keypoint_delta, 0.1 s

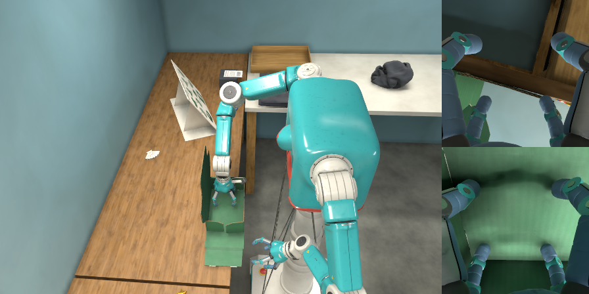R -30 1266 1059, 3 100 0, -74 2 -67, 90, tips 0 -51 123, 52 0 123, 0 52 123, -52 0 123. L 107 1289 782, -73 63 26, 41 70 -58, 88, tips 0 52 123, 49 0 123, 0 -49 123, -50 0 123. Base. Camera 2102, -3 67 74, 100 4 0

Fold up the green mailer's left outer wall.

R499511500512494509506504503i501500500m500504502r501500500 L494538502485492502494476504t500500500i502500500m500498500r498500500 B500500500
